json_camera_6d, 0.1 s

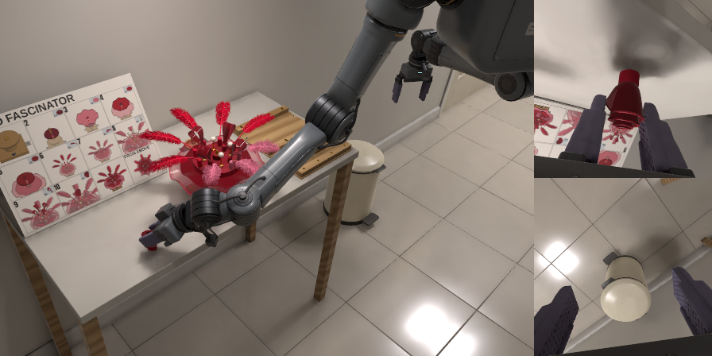R 499 -284 1674, -5 77 63, -97 10 -21, 94. L -279 138 1145, -73 35 59, -33 57 -75, 35. Base. Camera 1703, 5 -77 -63
{"right": {"position": [0.499, -0.284, 1.674], "rotation": [0.226, 0.627, -0.745, -0.973, 0.102, -0.208], "gripper": 0.094}, "left": {"position": [-0.279, 0.138, 1.145], "rotation": [0.602, 0.741, 0.296, -0.331, 0.570, -0.752], "gripper": 0.035}, "base": [0.000, 0.000, 0.000]}

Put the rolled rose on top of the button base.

{"right": {"position": [0.499, -0.284, 1.674], "rotation": [0.226, 0.627, -0.745, -0.973, 0.102, -0.208], "gripper": 0.094}, "left": {"position": [-0.280, 0.143, 1.150], "rotation": [0.600, 0.742, 0.301, -0.330, 0.571, -0.752], "gripper": 0.034}, "base": [0.000, 0.000, 0.000]}
